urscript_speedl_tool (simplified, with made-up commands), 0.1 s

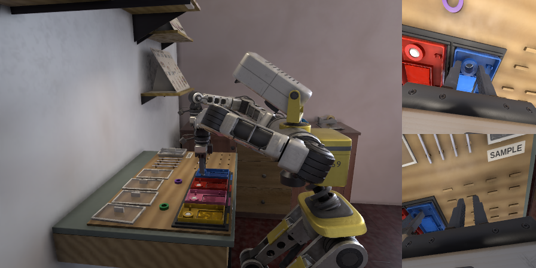R -28 338 1287, 0 100 0, 15 0 99, 17. L -1 423 1077, 0 100 0, 16 0 99, 32. Base. Camera 479, 0 24 97, 100 2 0

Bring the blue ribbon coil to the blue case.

right: speedl(in_tool([0.000, 0.000, 0.000, 0.00, 0.00, 0.00]), a=5)
right: rq_move(216)
left: speedl(in_tool([0.000, 0.000, 0.039, 0.00, 0.00, 0.00]), a=5)
left: rq_move(181)
set_base([0.000, 0.000, 0.00])
